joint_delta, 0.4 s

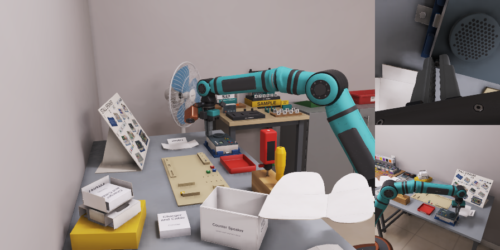R joints 58 26 72 0 81 -84, 518 -724 67, 0 0 -100, -44 90 0, 8. Camera 998 720 515, -24 -94 -26, -96 26 -4

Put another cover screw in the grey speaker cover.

R500500501500499500515
